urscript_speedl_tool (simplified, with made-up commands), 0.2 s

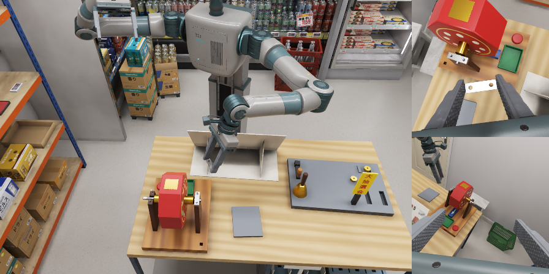R -362 605 1139, 18 51 -84, -93 -20 -32, 128. L -9 913 744, -34 93 -14, -39 0 92, 57. Base. Camera 1216, -2 72 69, 100 3 0

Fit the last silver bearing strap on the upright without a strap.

right: speedl(in_tool([-0.001, 0.001, -0.001, 0.00, 0.00, 0.00]), a=5)
right: rq_move(0)
left: speedl(in_tool([0.240, 0.015, 0.015, -0.15, 0.03, 0.32]), a=5)
left: rq_move(161)
set_base([0.000, 0.000, 0.00])
